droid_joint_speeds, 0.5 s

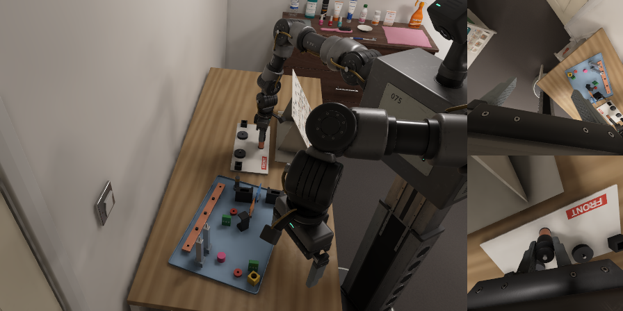R joints 6 89 -84 89 -11 0 133, 125 -669 858, 0 0 -100, 69 72 0, 30. L joints 127 9 -128 70 -74 45 145, 609 177 1338, 0 0 -100, 0 -100 0, 110. Torso joints 926. Base. Camera 929 482 1952, -37 -65 -66, -89 46 5

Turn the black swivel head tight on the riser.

[-0.04, 0.00, 0.03, 0.01, 0.00, -0.01, 0.90, 0.82, 0.00, 0.00, 0.00, 0.00, 0.00, 0.00, 0.00, 0.00, 0.000, 0.000, 0.000, 0.000]
